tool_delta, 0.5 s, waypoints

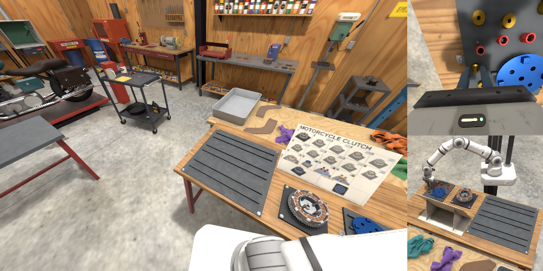R 811 704 59, 0 100 -1, -85 0 53, 24. Base. Camera 1584, 0 68 74, 100 0 0

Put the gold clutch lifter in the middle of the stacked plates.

R500500504500500500476 B501500500
